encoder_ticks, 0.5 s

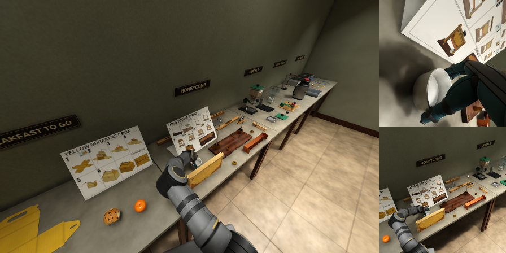R joints -29 76 -50 78 42 16 -4, 613 -119 30, -12 -33 -94, 94 -35 0, 72, tips 12 -4 105, 20 81 105, 5 81 105. Torso joints 589. Base. Head -19 35. Camera 24 131 798, 77 -26 -58, -32 -95 0
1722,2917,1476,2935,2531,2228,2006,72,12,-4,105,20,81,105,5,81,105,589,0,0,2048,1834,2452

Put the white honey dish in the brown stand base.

1730,2793,1482,2997,2496,2238,1925,58,13,16,107,19,70,106,5,71,105,589,0,0,2048,1834,2452
